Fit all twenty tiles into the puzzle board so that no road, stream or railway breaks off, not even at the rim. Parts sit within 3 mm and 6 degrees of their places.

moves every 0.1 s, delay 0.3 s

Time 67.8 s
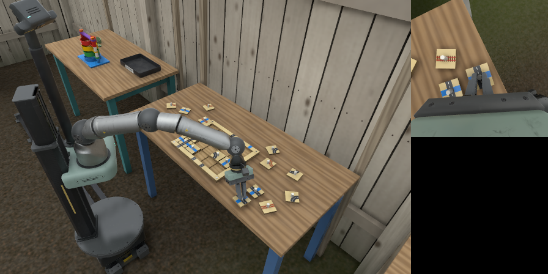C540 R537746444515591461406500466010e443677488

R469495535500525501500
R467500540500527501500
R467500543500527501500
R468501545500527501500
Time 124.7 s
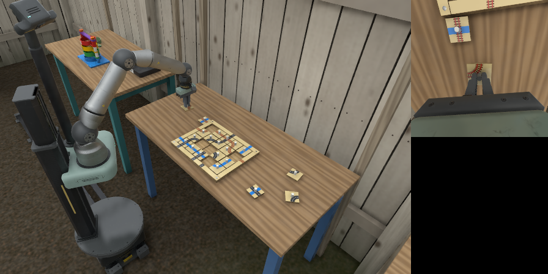C540 R473740604500600500417500444010e407643555

R535500466500541500500e515511497
R534500466500540500500e516513497
R532501469500537500500
R529503472500534500500
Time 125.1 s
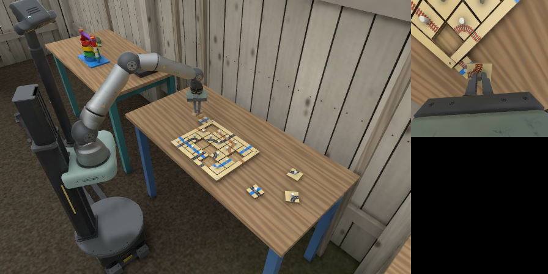C540 R489740589500600500400500502010e413647553

R522507479500526500500
R515512485500517499500
R508515492500509499500
R504514497500504500500
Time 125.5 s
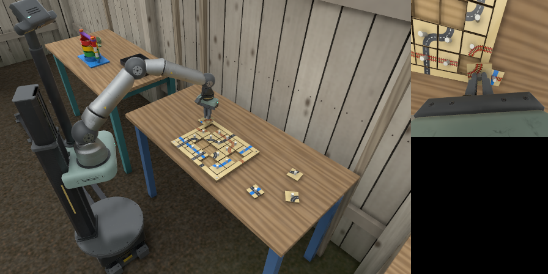C540 R503740576500600500417500556010e420653552

R501511500
R500506500
R499502500
hold
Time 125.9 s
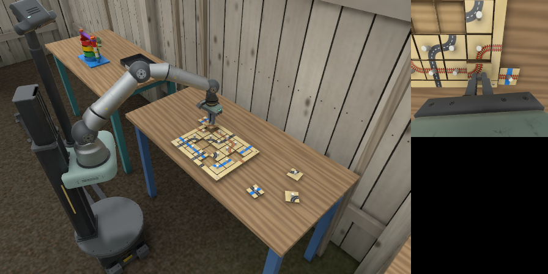C540 R507746571500600500428500570010e424657552

hold
R501503500
R501506500
R501509500
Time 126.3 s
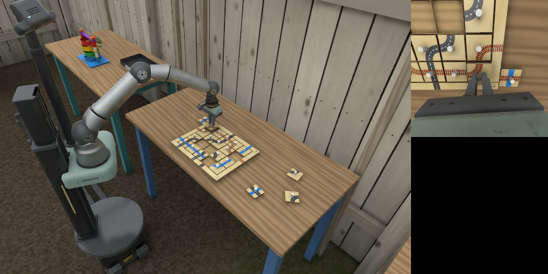C540 R507748571500600500428500570010e424657552

R500509500
R500508500
R500505500
R500503500
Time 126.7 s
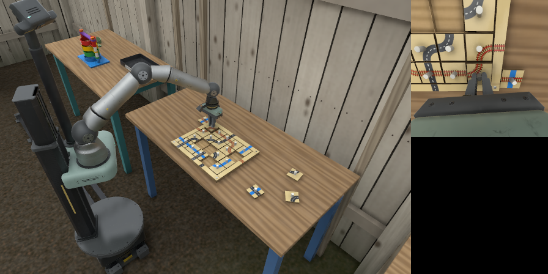C540 R507751571500600500428500570010e425659552

R500502500500500500520
hold
hold
hold
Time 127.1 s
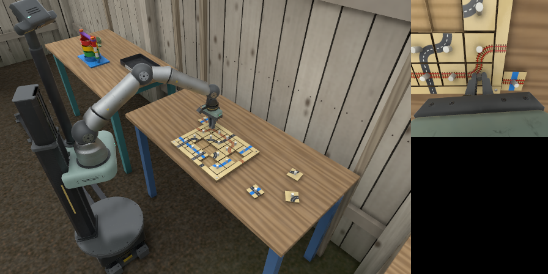C540 R507753571500600500428500570016e426660552

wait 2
R500496500
R500490501
R498485505500497500500
R494483512500493500500
R487486525500485500500
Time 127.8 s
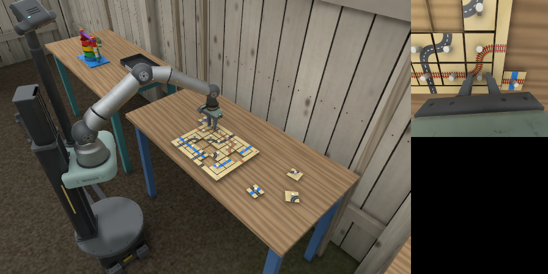C540 R508752571500600500428500570030e426659552

R482491537500478500500
R480498539500477500500
R483502534500479500500
R489503522500486500500e494501510
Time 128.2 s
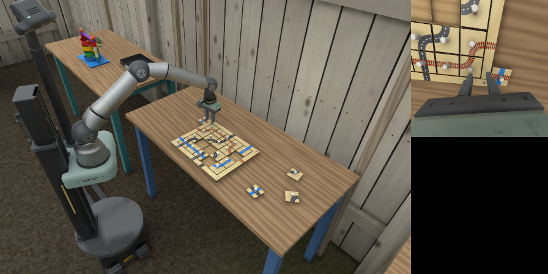C540 R504745579500600500418500557030e423656553

R494503512500493500500
hold
hold
hold
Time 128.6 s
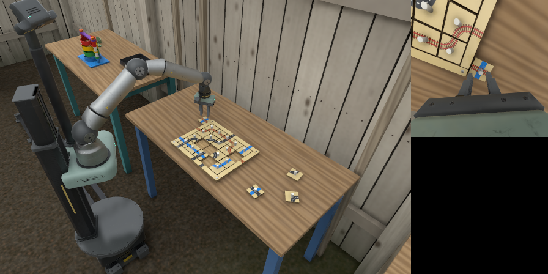C540 R497746592500600500406500534030e419656558

hold
R500506500
R500512500
R501517500
R500517500
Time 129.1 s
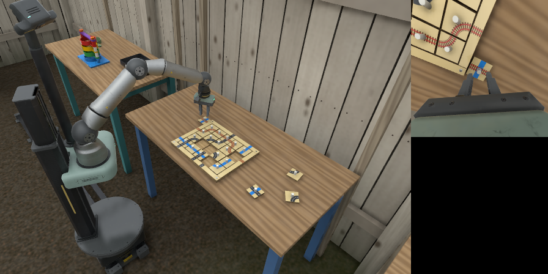C540 R497746592500600500405500532030e419656558

R500513500
R500508500
hold
hold
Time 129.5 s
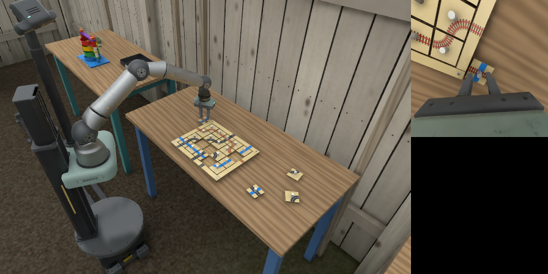C540 R497752592500600500405500533030e420658559

R500499500500500500470
hold
hold
hold
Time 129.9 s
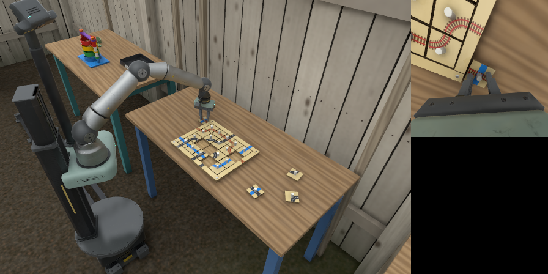C540 R497755592500600500405500533030e421659559

hold
hold
R500494500
R500486499
R502478496
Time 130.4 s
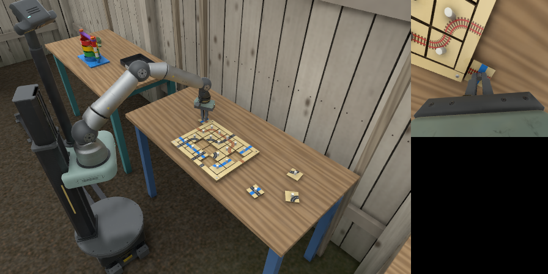C540 R497754592500600500405500533010e421659559

R505474490
R512474476500499500500
R519478462
R525488451
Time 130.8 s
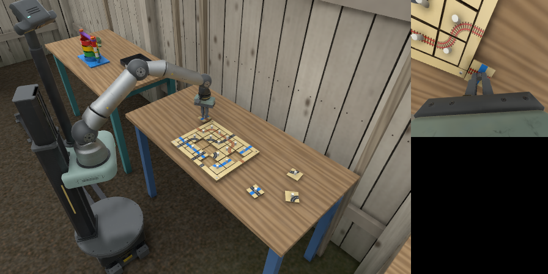C540 R498747591500600500405500533010e420657558

R527496445
R528500442500499500500
R529500441e518509477
R529500442
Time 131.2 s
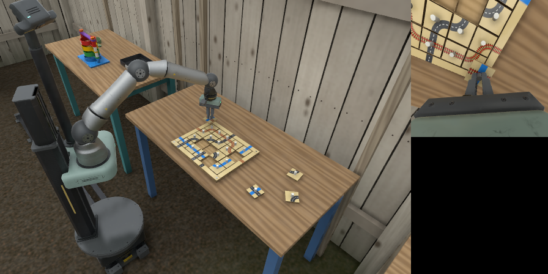C540 R507740574500600500405500532010e423654550

R529501443500499500500
R529500441
R529500443
R527501447
